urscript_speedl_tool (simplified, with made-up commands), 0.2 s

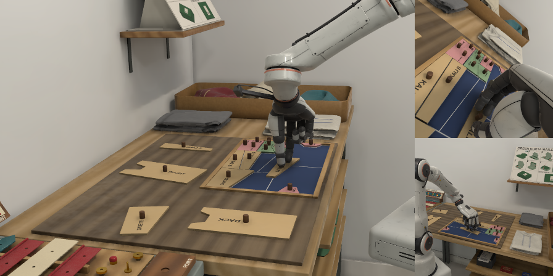R 190 466 1432, -1 100 0, 30 0 95, 20, tips 21 46 177, 34 87 178, 9 87 178, -14 57 94, -31 56 84. Base. Camera 503, -1 27 96, 100 3 0

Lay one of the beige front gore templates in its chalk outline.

speedl(in_tool([0.000, 0.000, 0.000, 0.00, 0.00, 0.00]), a=5)
rq_move(237)
set_thumb([-0.001, 0.029, 0.000])
set_index([0.000, -0.020, 0.000])
set_middle([0.000, -0.025, 0.000])
set_ring([0.000, 0.000, 0.000])
set_little([0.000, 0.000, 0.000])
set_base([0.000, 0.000, 0.00])
